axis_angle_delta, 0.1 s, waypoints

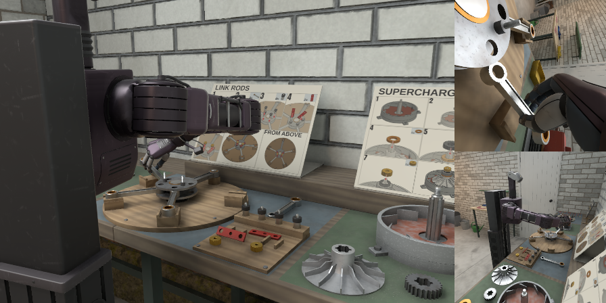R 495 121 74, 30 50 -81, -84 55 3, 10, tips 12 29 105, 20 51 105, 5 52 105, -8 36 47, -18 35 42. Base. Camera -526 -510 384, 92 34 -22, 35 -94 -1

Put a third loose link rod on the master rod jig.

position: -0.1 -0.3 0.3; gripper: 0.0; thumb: 0.2 1.8 -0.6; index: -0.2 -1.0 -0.4; middle: -0.1 -0.8 -0.4; ring: 0.0 0.0 0.0; little: 0.0 0.0 0.0
base: 0.0 0.0 0.0
